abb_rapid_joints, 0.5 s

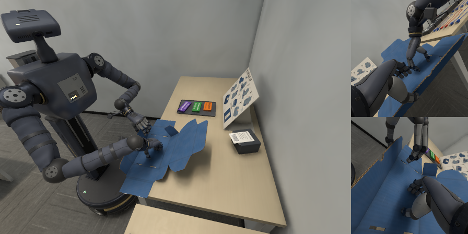R joints 44 23 -56 83 72 -65 -47, 526 -24 18, 6 1 -100, 6 100 1, 51, tips 15 14 124, 21 80 125, 4 80 125, -12 81 122, -28 83 109. L joints 23 39 -67 131 -15 -69 63, 427 57 72, 38 -12 -92, -88 28 -39, 58, tips 15 -8 124, 21 -80 125, 4 -81 125, -12 -81 122, -27 -83 109. Torso joints 663. Base. Camera 879 -510 721, -29 73 -62, 94 33 -6
T_ROB_R: MoveAbsJ [44.4,23.2,-55.5,82.8,71.9,-65.0,-47.5], vmax, fine, tool0;
T_ROB_R: g_MoveTo 51.1;
T_ROB_R: Set_thumb [14.7,13.7,124.2];
T_ROB_R: Set_index [21.1,79.9,125.4];
T_ROB_R: Set_middle [3.8,79.9,125.5];
T_ROB_R: Set_ring [-12.4,81.1,121.7];
T_ROB_R: Set_little [-27.9,83.1,109.5];
T_ROB_L: MoveAbsJ [22.6,39.0,-66.6,131.1,-15.4,-68.8,63.0], vmax, fine, tool0;
T_ROB_L: g_MoveTo 57.9;
T_ROB_L: Set_thumb [15.3,-7.5,124.3];
T_ROB_L: Set_index [21.4,-80.0,125.0];
T_ROB_L: Set_middle [4.1,-80.9,125.1];
T_ROB_L: Set_ring [-12.4,-81.0,121.7];
T_ROB_L: Set_little [-27.2,-82.8,108.9];
Set_torso [662.7];
Set_base [0.0,0.0,0.0];

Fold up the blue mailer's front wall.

T_ROB_R: MoveAbsJ [43.3,23.0,-55.6,81.7,72.2,-64.0,-48.9], vmax, fine, tool0;
T_ROB_R: g_MoveTo 47.8;
T_ROB_R: Set_thumb [15.9,16.1,124.0];
T_ROB_R: Set_index [21.7,78.5,125.0];
T_ROB_R: Set_middle [3.8,79.5,125.5];
T_ROB_R: Set_ring [-12.5,81.3,121.7];
T_ROB_R: Set_little [-27.1,83.1,109.3];
T_ROB_L: MoveAbsJ [31.6,36.5,-62.1,121.9,5.9,-69.6,54.7], vmax, fine, tool0;
T_ROB_L: g_MoveTo 46.0;
T_ROB_L: Set_thumb [14.2,-18.8,124.3];
T_ROB_L: Set_middle [4.1,-80.3,125.1];
T_ROB_L: Set_ring [-12.4,-80.9,121.6];
T_ROB_L: Set_little [-27.6,-83.3,108.8];
Set_base [-0.1,0.0,0.0];
